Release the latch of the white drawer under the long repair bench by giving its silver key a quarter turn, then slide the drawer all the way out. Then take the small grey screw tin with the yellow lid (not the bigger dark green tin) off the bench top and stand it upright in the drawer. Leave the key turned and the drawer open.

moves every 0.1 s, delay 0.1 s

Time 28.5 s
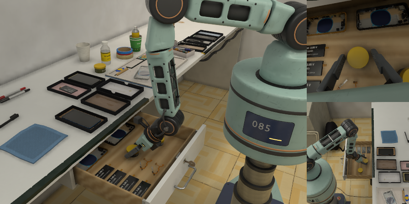C529 R476672461440575528542500591066e506532451

R501497500
R505492497
R511485495
R516474493
R517464493
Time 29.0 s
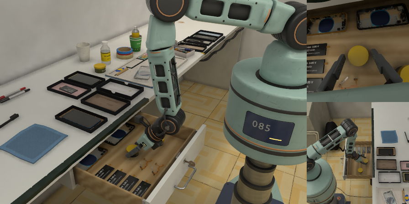C529 R479668460440575528542500591066e507528450

R515454493
R514447494
R512445494
R511449495
R508460497
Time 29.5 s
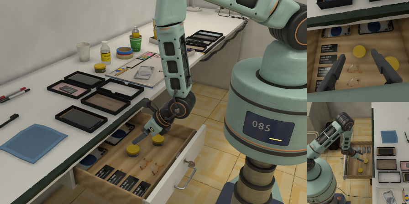C529 R485648457440575527542500591066e515506448

R506472498
R503485499
hold
hold
hold
